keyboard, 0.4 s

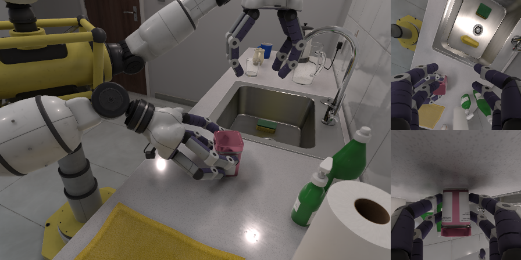R 94 434 517, 86 51 4, -5 1 100, 66, tips 30 -46 234, 29 46 234, -29 46 234, -29 -47 234. L 199 220 681, 1 100 0, 100 0 2, 101, tips 30 63 235, 29 -63 234, -29 -63 234, -29 64 235. Camera 1397, 2 56 83, 100 -4 0

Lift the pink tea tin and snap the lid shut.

R> x15 L> d1 w2
